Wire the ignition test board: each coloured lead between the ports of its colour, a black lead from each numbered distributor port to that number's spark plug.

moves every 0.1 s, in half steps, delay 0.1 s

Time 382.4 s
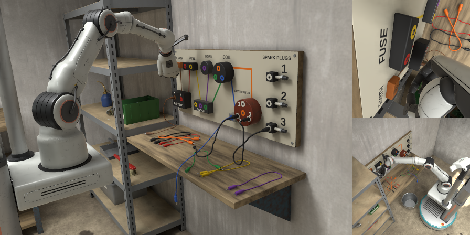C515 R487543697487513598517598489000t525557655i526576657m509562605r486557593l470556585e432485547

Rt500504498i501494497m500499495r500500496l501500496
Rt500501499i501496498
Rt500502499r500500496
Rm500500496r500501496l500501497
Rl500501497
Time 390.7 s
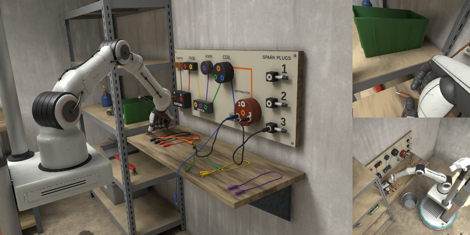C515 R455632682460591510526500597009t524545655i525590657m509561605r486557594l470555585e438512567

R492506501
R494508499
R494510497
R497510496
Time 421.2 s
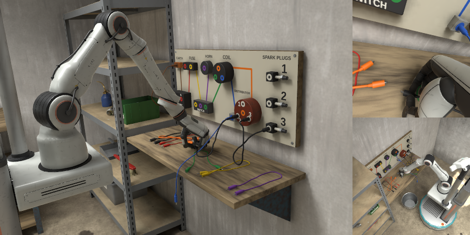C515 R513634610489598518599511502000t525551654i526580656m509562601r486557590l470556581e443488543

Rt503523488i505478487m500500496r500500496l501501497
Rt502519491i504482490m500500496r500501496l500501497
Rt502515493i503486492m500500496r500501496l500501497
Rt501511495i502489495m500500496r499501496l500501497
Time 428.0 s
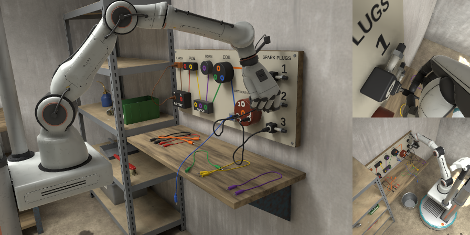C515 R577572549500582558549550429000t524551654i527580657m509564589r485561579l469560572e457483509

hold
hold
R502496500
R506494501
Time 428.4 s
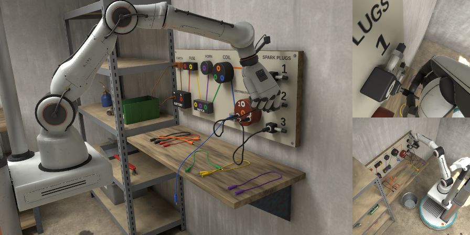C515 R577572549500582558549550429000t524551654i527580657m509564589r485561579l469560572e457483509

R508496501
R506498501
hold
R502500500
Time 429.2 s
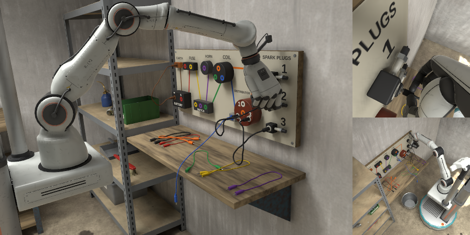C515 R579571550500582558549550429000t524551654i526580657m509564589r485561579l469560572e459485510

hold
hold
hold
hold
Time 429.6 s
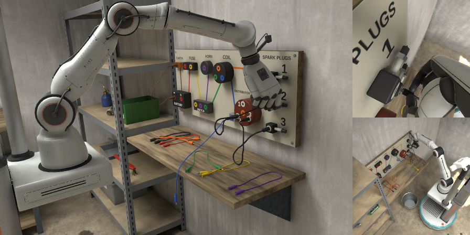C515 R579571550500582558549550429000t525551654i526580657m509564589r485561579l469560572e458485510

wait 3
R497500496
R493500493
R493504493
R495508495
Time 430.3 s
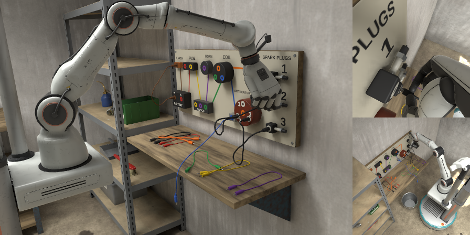C515 R578571550500582558549550429000t525551655i526580657m509564589r485561579l469560572e458484509

R498510498
R500506500
R504502501t505523487i504478485
R504500501t504519490i503482488m500500498r500501498l500500499
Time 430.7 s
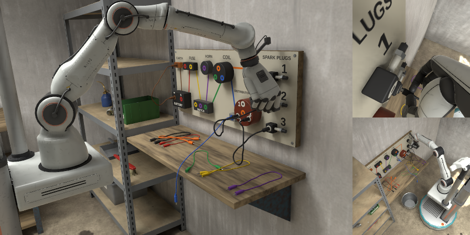C515 R578573550500582558549550429000t525551655i526580657m509564589r485561579l469560572e458484509

R504500501t504515493i503485491m500501497r500501497l500501498
R504500499t504512495i501488493r500501498
R506498501t504515493i500485490m500501500l501500500
R506498501t504517491i500483488m500499501r500500501
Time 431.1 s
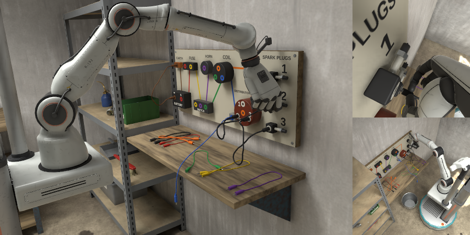C515 R579573550500582558549550429000t525551655i529580657m509565587r485562577l468561571e459485510

R506500503t505520489i502481487m500499502l501499501
R508498503t505522488i501478485
R508494503t507525486i500475482r500500501
Ri503476483l501500501
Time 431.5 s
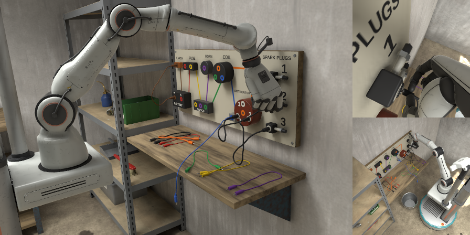C515 R580573551500582558549550429000t524551654i528580657m509564588r486562578l468560571e459486510

Ri504477484
Ri505477485
hold
hold
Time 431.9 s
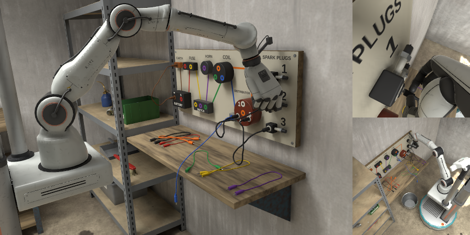C515 R580573551500582558549550429000t524550655i526580657m509564588r486562579l469560572e460486510

hold
hold
R502500500500502502500
R502498500497502504500
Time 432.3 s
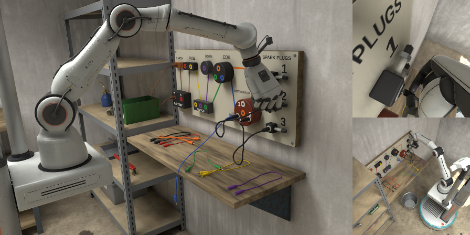C515 R580573551500582558549550429000t524550655i526580657m509564588r486562579l469560572e460486510

R506498503497502506500
R509498505497502506500
R511498508
R513496508t504526486
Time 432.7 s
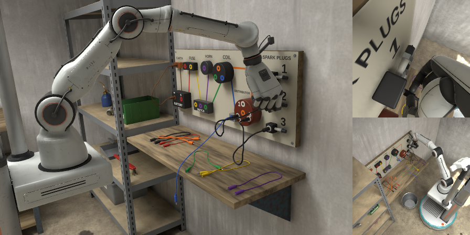C515 R580573552499583556546550427000t524550655i526580657m509564588r486562579l469560572e461488511

R511498506
hold
hold
hold
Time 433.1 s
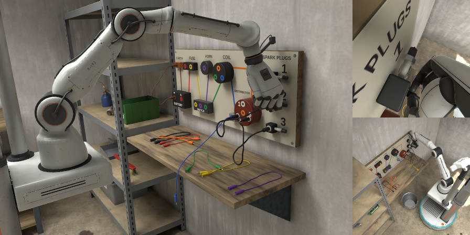C515 R581573552499583556546550427000t521552654i526580657m509564588r486562579l469560572e462489511

hold
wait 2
R502500500t505518491i504482489
R498500498t502506497i502493497
R498500498t500499500i500501500
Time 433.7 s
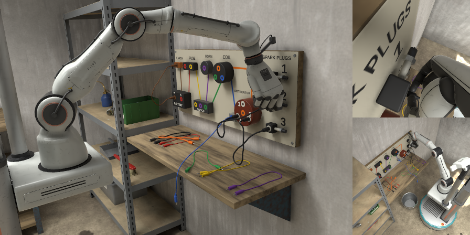C515 R581572552499583556546550427000t521551654i526580657m509564588r486562579l469560572e462489511

Rt500499500
Rt500498500i499502500
R498502500500500500500t500498500i499502500
R491502495505502493500t501494501i499507500m500499503r500499502l500499502
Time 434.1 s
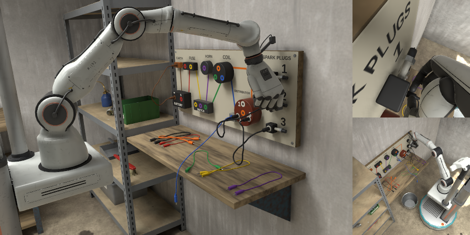C515 R581572552499583556546550427002t521550654i526582657m509564588r486562579l469560572e462489511

R483504490510504487500t502493501i499508500m500499508r500500505l500500504
R480502485510504483500t502495500i499506499m500499508r500499506l500498505
R482502487510504483500t502499500i500502500m500500509r500497509l502497508
R483502488510506483500t501502500i500499500m500500508r500497507l501498505
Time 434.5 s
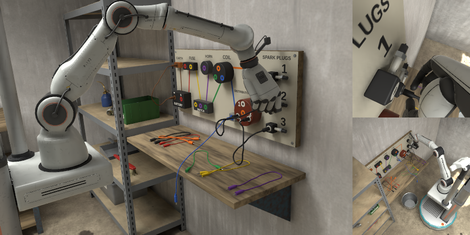C515 R579573551506579560549550429012t523543655i525589657m509563595r486561584l468559576e456483509

R483502488510506485500t501502500m500499507r500499503l500500504
R489500490507504491500m500499505r500500503l500500502
hold
R498502498500500500500r500499504l501499502
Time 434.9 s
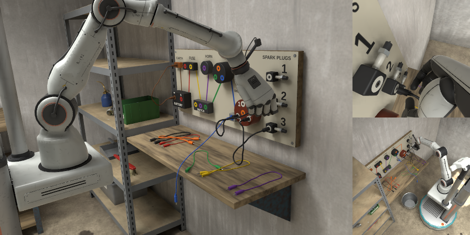C515 R577573550517574565552550430009t524545654i525589657m509562604r486559590l469557582e449477507

R498500498r500499502
Rt500502500i500497499l501499502
Rt501504501i501494500
hold
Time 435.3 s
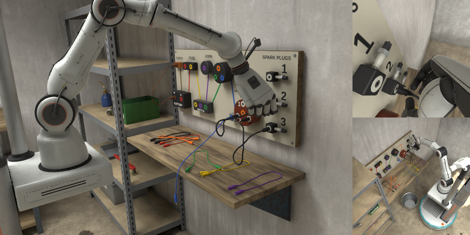C515 R577573550517574565552550430009t524545654i525589657m509561605r486557594l469556584e449477507

Rt500504500i500495500
Rt500503500i501495500
Rt500503500i501495500
Rt500503500i501495500
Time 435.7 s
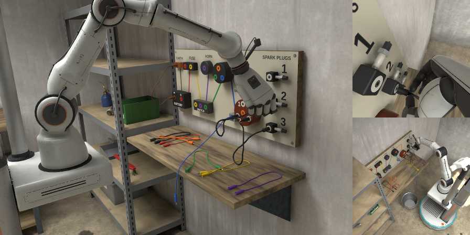C515 R577573550517574565551550430001t525550655i526582657m509561605r486557594l470555585e449477507

Rt500504500i500495500
Rt500500499i500499499
Rt501509495i502491494m500500498r500500498l500500498
Rt503518489i504482488m500500496r500500496l501500496
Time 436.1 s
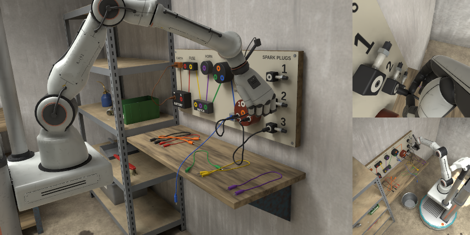C515 R577573550517574565551550430000t524552656i526578658m509562605r486557594l470555585e449477507

Rt504526485i505476483m500500495r500500496
Rt503526485i505475483m500500495r500500496l501501496
Rm500500495r500500496l501501496
Rm500500496r500500496
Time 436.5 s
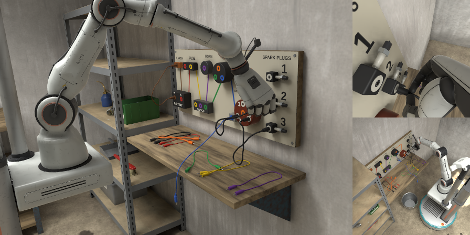C515 R576573550516574565552550430000t525553654i526578657m509562600r486557590l470556581e449477507

Rt503526485m500500496r500501496l500501497
Rm500500496r500501496l500501497
hold
Ri506474483m500500496r499501496l500501497
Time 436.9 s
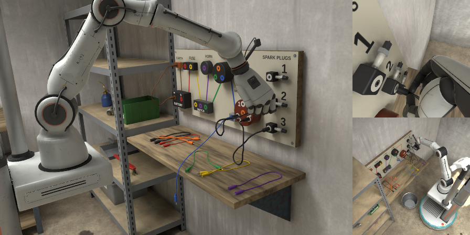C515 R576573550516574565551550430000t525553655i526578657m509562594r486558584l470557576e449477507

hold
Rm500501497r499501497l500501498
hold
Rt504527484m500502498r500502499l500501499
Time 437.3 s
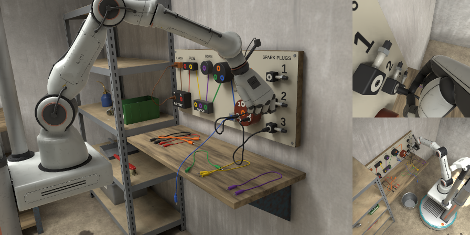C515 R576573550516574565552550430000t524553655i526576657m509562590r486558581l469558573e449477507

hold
R498494498
R498490502
R499486506i506474483r500501499
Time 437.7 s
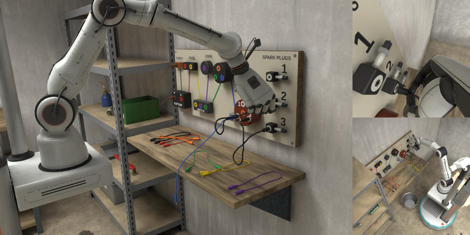C515 R576573550516574565552550430000t524554655i526577657m509564589r486560580l469559572e449477507

R501484508
R505486509
R509490507
R513492508
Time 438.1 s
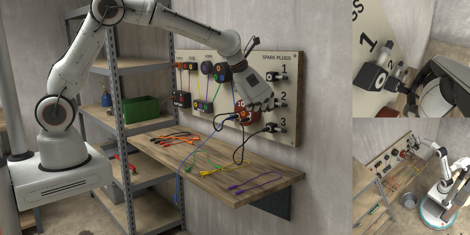C515 R576572551516574565551550430000t525556654i526577658m509564588r486561579l469559572e448477507

R517492508
R519494511
R519492511
R518492513
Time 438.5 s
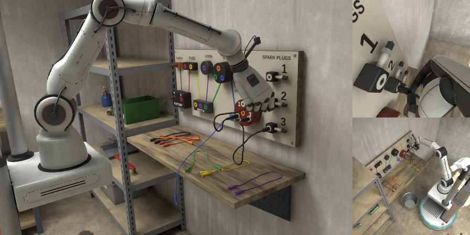C515 R576572551517574565550551430000t524556653i526577658m509564588r486561579l469559572e449477507

hold
R518492513
hold
hold
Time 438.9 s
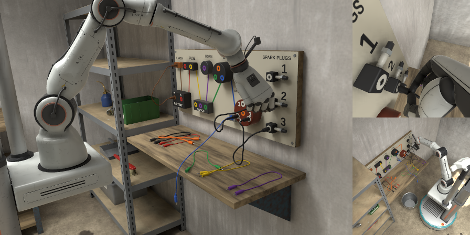C515 R576572551517574565550551430000t524556653i526578658m509564588r486561579l469559572e449477507

R518492513
R520494515
R522494515
R518494515t505524487i506473482
R516492516
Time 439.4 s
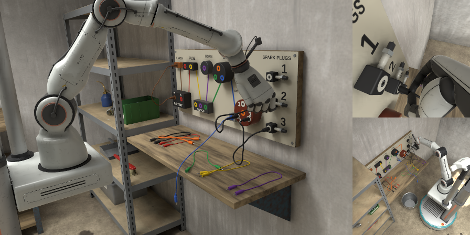C515 R577572551517574565550551430000t523557653i526578658m509564588r486561579l469559572e450478508

R516492516
hold
hold
R511494510t506522488i506474482m500500501
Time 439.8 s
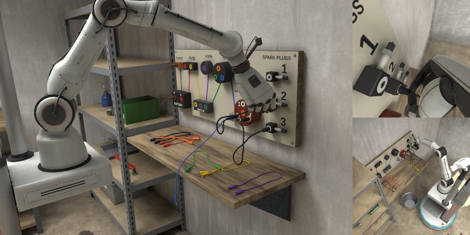C515 R578572551517574565550551430000t523557653i526578658m509564588r486561579l469559572e450478508

R507496505t504511494i503486490m500499505r500499502l501498503
R504496501t502493501i500505496m499498512r500498505l501498504
R502498498t501483502i498515499m499498509r500498509l501498508
R500498498t501481503i498516499r500498507l500498506
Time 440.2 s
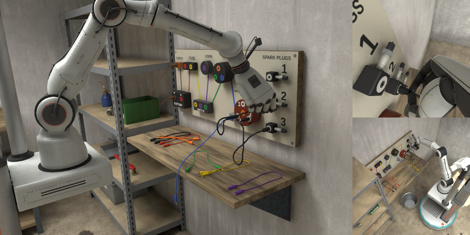C515 R578573551517573566551550430000t523556652i526579657m509563594r486559582l469558574e450478507

Ri498515501m500500503l500499504
R497502496t500496500i499505500m500500503r500500503l500500502
R497498494i500500501m500500506r500500503l501500502
R488486486t500501500l501500502
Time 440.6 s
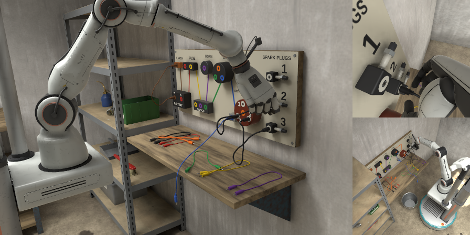C515 R578572551517574565552550430020t524538655i524597656m509562601r486558589l469556581e450478507

R472474480i500498500r500500503l501500502
R452466494498500498500r500500503l500500502
R435464518494500497500r500499502
R423470548490502497500
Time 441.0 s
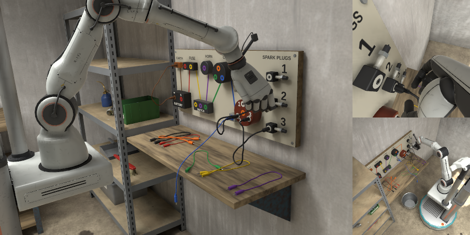C515 R572568549517574565552549430018t524539655i524595657m509561605r486558593l470556583e443474506

R421482566489502494500
R425498575487500494500
R431512576487500494500
R444530575489502494500
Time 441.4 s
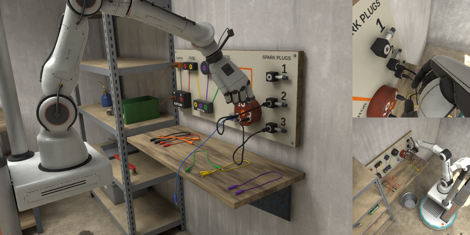C515 R556564561522578559553541426018t524539655i524595656m509561605r486557594l469556584e430468508

R449546576491502495500
R453558578488500496500
R453560580489500494500
R453560578489502492500
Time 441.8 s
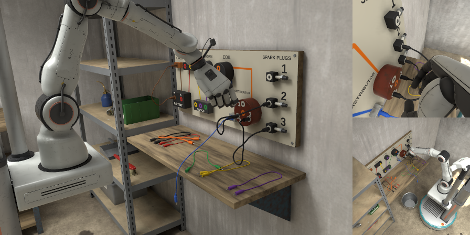C515 R545573578526582551553532422018t524539655i524595656m509561605r486557594l469556584e428469515

R451562580489502492500
R455562581489502494500
R455562581489502494500
R455562581491500495500
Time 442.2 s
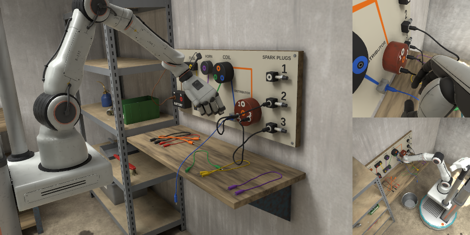C515 R535586595531585542553521418018t524539655i524595656m509561605r486557594l469556584e431474528

R451562580491500493500
R453562580489502492500
R453562580489502494500
R453564580489502494500
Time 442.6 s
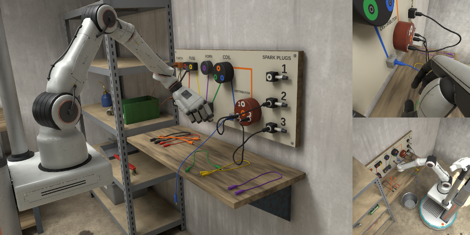C515 R526600613537587534553511416018t524539655i524595656m509561605r486557594l469556584e433483544

R453562576489500492500
R453562578489500492500
R455564577491500493500
R463568566491500495500
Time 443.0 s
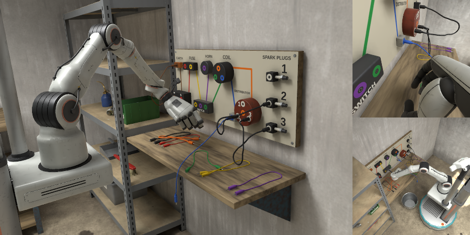C515 R516613630542587525552500415018t524539655i524595656m509561605r486557594l469556584e432499562

R474566547493500495500
R484560526496500497500
R492550511
R498526502
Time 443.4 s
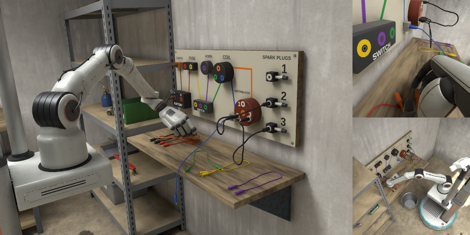C515 R509628641545587518551492414018t524539655i524595656m509561605r486557594l469556584e430518574

hold
hold
R499498496500500500500
hold
